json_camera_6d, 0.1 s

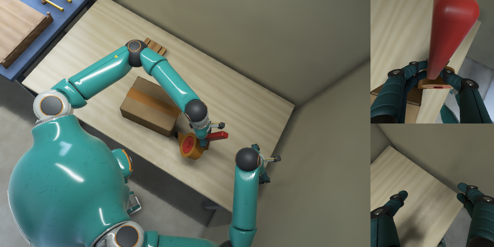R 284 153 1006, 42 19 89, 16 95 -28, 101, tips 0 -59 146, 12 58 147, -12 59 147. L 82 54 1066, 20 40 89, -14 91 -38, 16, tips 0 18 145, 12 -15 146, -12 -16 147. Base. Camera 1991, 11 -30 -95
{"right": {"position": [0.284, 0.153, 1.006], "rotation": [0.894, -0.257, -0.366, 0.156, 0.947, -0.282], "gripper": 0.101, "thumb": [0.000, -0.059, 0.146], "index": [0.012, 0.058, 0.147], "middle": [-0.012, 0.059, 0.147]}, "left": {"position": [0.082, 0.054, 1.066], "rotation": [0.970, 0.049, -0.239, -0.140, 0.914, -0.380], "gripper": 0.016, "thumb": [0.000, 0.018, 0.145], "index": [0.012, -0.015, 0.146], "middle": [-0.012, -0.016, 0.147]}, "base": [0.000, 0.000, 0.000]}

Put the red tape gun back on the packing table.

{"right": {"position": [0.284, 0.153, 1.005], "rotation": [0.894, -0.257, -0.367, 0.156, 0.947, -0.282], "gripper": 0.101, "thumb": [0.000, -0.059, 0.146], "index": [0.012, 0.059, 0.147], "middle": [-0.012, 0.059, 0.147]}, "left": {"position": [0.091, 0.065, 1.090], "rotation": [0.974, 0.056, -0.221, -0.139, 0.914, -0.380], "gripper": 0.001, "thumb": [0.000, -0.009, 0.131], "index": [0.012, 0.002, 0.140], "middle": [-0.012, 0.007, 0.137]}, "base": [0.000, 0.000, 0.000]}
